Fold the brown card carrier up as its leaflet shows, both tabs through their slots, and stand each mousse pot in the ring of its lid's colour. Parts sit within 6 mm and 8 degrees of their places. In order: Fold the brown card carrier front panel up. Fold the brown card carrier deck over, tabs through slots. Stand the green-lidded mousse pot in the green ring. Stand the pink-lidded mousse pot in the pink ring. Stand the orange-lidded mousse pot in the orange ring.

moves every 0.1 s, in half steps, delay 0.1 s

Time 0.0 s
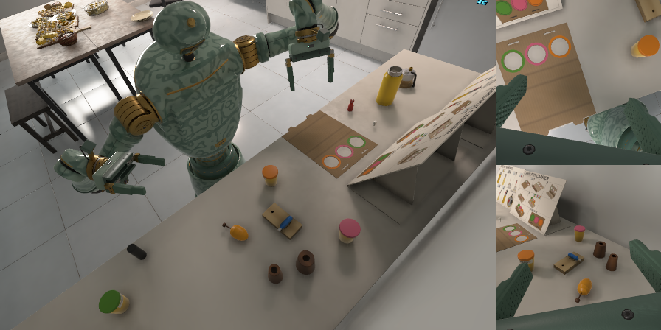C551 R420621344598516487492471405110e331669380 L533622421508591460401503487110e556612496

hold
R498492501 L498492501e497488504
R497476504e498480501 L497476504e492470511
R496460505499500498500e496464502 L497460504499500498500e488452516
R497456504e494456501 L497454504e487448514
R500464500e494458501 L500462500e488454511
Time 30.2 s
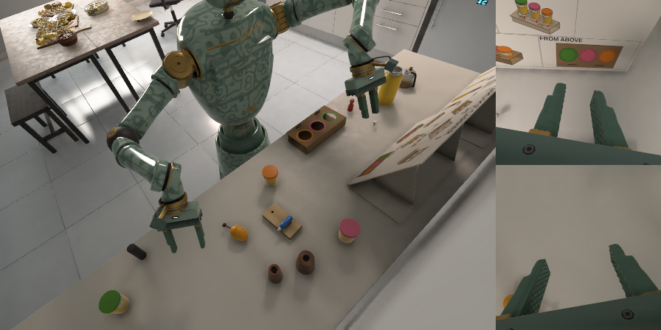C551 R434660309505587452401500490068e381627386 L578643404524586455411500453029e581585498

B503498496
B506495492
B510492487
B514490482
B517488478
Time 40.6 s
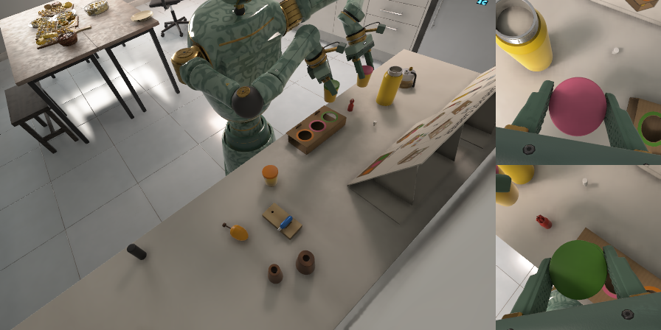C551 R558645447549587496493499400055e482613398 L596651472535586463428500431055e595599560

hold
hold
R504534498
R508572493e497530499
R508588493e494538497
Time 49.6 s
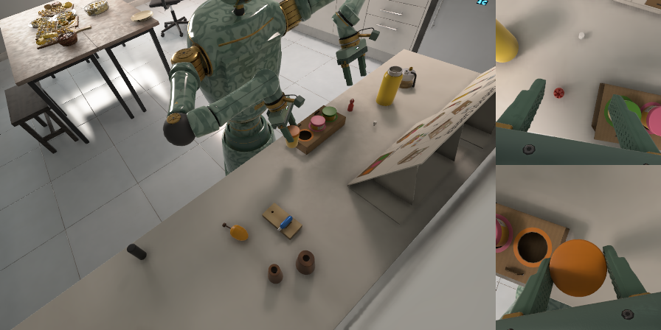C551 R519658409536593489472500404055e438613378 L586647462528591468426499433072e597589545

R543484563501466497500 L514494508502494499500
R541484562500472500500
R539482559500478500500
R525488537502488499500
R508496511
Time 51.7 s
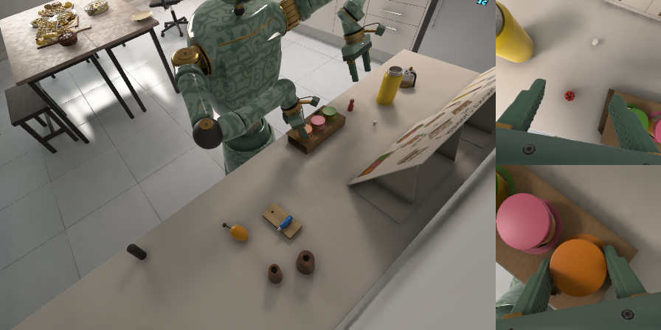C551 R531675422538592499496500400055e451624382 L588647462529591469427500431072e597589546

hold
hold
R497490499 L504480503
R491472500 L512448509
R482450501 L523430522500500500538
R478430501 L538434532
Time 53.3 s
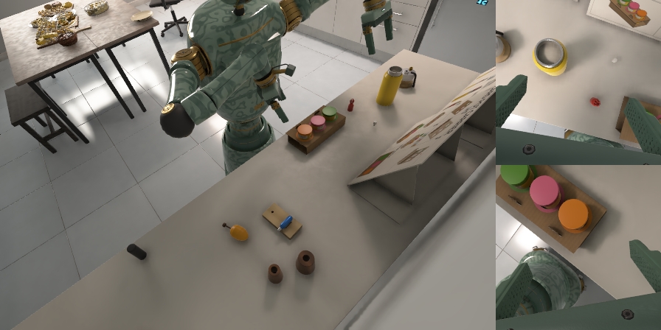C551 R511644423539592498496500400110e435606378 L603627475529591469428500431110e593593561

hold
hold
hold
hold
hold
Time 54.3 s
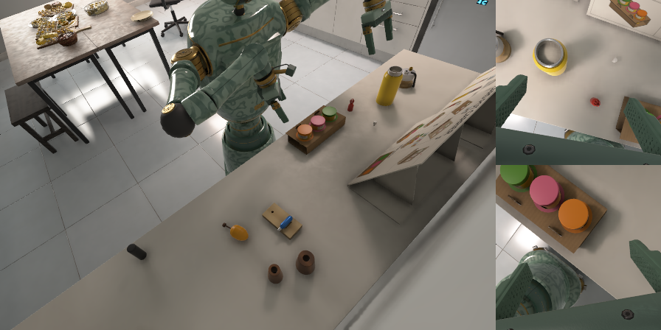C551 R511644423538592498496500400110e436606378 L603627475529591469428500431110e593593561

done
